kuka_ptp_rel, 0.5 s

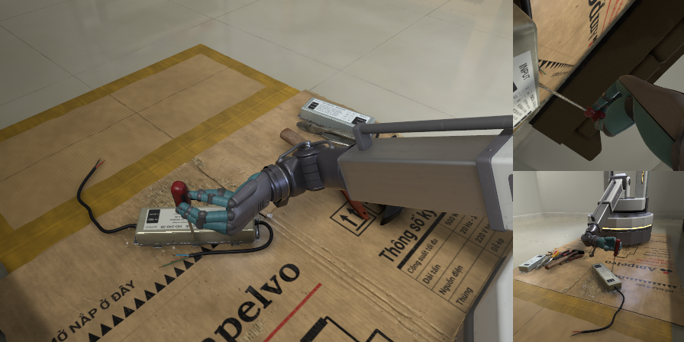R joints 2 59 192 -84 77 -35, 721 184 145, 81 59 1, -59 81 -5, 13, tips 0 32 122, 21 56 121, 0 63 126, -12 65 119, -28 52 107. Torso joints 10. Camera 325 434 655, 51 -53 -68, -72 -69 0

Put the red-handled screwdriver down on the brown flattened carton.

PTP_REL {A1 0.12, A2 0.00, A3 1.2, A4 0.03, A5 0.24, A6 0.21}
GRIP(0.0)
SET_thumb({thumb_x -6.0, thumb_y -21.3, thumb_z 19.3})
SET_index({index_x 1.0, index_y 29.8, index_z 12.2})
SET_middle({middle_x -0.6, middle_y 12.5, middle_z 6.4})
SET_ring({ring_x -1.7, ring_y -1.7, ring_z 1.9})
